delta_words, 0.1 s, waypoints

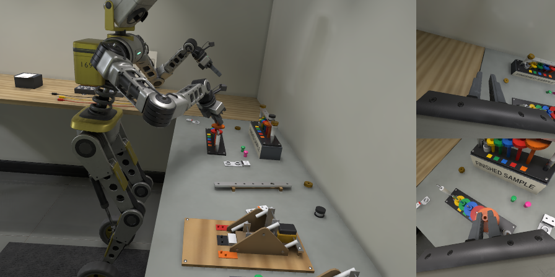R 88 413 1238, 44 77 47, 73 0 -68, 11. L 87 282 1648, 78 62 5, 6 0 -100, 17. Base. Camera 535, 4 37 93, 99 -10 0

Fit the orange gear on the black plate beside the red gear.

R down 15 tipaway 0 close 11 L left 1 down 1 away 1 B500500500
